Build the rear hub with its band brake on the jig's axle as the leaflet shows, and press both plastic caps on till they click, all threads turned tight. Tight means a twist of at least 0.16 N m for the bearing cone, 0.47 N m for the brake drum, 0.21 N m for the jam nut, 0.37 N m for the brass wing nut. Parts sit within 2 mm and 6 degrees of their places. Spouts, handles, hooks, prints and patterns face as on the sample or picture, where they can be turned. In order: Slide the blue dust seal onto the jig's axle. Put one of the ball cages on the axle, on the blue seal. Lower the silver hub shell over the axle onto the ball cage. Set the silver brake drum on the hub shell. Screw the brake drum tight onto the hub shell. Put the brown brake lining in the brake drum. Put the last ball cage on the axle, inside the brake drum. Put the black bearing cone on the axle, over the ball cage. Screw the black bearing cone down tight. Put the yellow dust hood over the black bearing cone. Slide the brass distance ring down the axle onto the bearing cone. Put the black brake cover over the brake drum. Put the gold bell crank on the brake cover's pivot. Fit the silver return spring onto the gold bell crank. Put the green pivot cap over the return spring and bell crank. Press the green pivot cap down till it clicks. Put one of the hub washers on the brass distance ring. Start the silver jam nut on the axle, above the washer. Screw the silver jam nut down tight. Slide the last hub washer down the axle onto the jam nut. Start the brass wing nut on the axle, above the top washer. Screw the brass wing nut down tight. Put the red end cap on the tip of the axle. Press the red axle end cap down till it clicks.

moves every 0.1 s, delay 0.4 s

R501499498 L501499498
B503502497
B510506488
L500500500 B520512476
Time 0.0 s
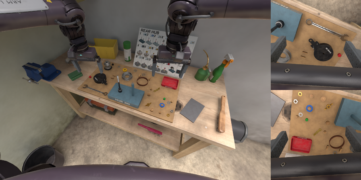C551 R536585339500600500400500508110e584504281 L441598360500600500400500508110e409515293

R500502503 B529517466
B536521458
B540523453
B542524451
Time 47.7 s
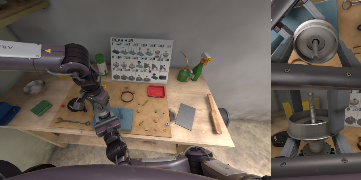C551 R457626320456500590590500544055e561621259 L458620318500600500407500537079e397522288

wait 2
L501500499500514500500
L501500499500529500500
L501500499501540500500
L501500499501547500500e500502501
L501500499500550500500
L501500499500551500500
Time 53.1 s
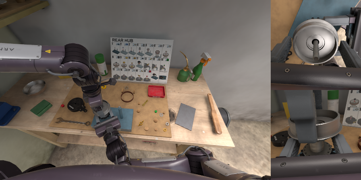C551 R457626320455500590590500545055e561621259 L458621318501600499550499414090e395526288

L501500499500449501500
L501499499500449501500
L501499499500449500500e500498499
L501499499501449500500e503493499
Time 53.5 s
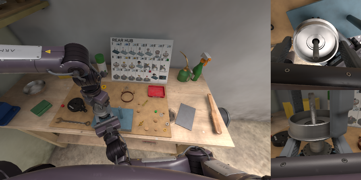C551 R457626320455500590590500545055e561621259 L458621318501600499596499474090e394529289

L501499498500449501500
L501499498500449500500
L501500499500449500500e499504501
L500500499500449500500e501499500
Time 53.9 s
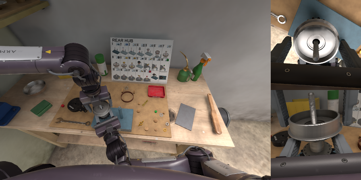C551 R457626320455500590590500545055e561621259 L458621318500600499587500549090e395528289

L501499499500449501500e502493500
L501499498500451501500
L502499499500460500500
L501499499500470500484e500502501
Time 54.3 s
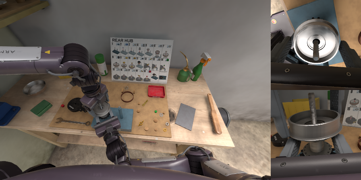C551 R457627320455500590590500545055e561621259 L458621318500600500528500596090e394529289

L500499499500484500500
L501499499500495500500
hold
hold
